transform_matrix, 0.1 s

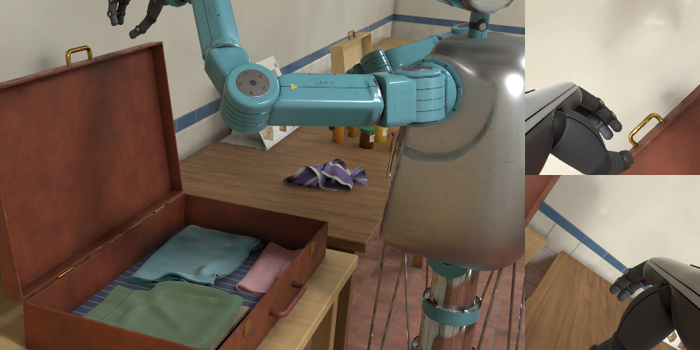R 521 -234 304, 25 0 -97, 97 0 25, 80, tips 15 -1 124, 21 94 126, 4 94 125. L 622 376 587, 52 8 -85, -84 -13 -52, 27, tips 15 -27 124, 21 -68 125, 4 -69 125. Base. Camera -507 1485 830, 54 -77 -33, -81 -59 6
right matrix: -0.004 0.968 0.251 0.521 1.000 0.004 0.000 -0.234 0.000 0.251 -0.968 0.304; gripper: 0.080; thumb: 0.015 -0.001 0.124; index: 0.021 0.094 0.126; middle: 0.004 0.094 0.125
left matrix: 0.155 -0.843 0.515 0.622 -0.988 -0.130 0.085 0.376 -0.004 -0.522 -0.853 0.587; gripper: 0.027; thumb: 0.015 -0.027 0.124; index: 0.021 -0.068 0.125; middle: 0.004 -0.069 0.125
base: 0.000 0.000 0.000

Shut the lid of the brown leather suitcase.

right matrix: -0.004 0.968 0.251 0.521 1.000 0.004 0.001 -0.234 0.000 0.251 -0.968 0.304; middle: 0.005 0.094 0.125
left matrix: 0.169 -0.845 0.507 0.646 -0.986 -0.142 0.093 0.375 -0.007 -0.515 -0.857 0.587; gripper: 0.020; thumb: 0.016 -0.034 0.122; index: 0.021 -0.063 0.124; middle: 0.004 -0.066 0.124
